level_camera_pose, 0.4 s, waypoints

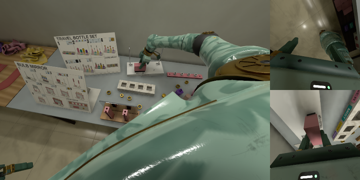R 42 564 551, -36 93 -2, 5 0 -100, 36. L -461 471 -102, 0 100 1, 82 -1 57, 110. Base. Head -35 60. Camera 658, 0 87 50, 100 0 0
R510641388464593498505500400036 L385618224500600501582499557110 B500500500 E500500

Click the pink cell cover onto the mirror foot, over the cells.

R511644388464593498505500400026
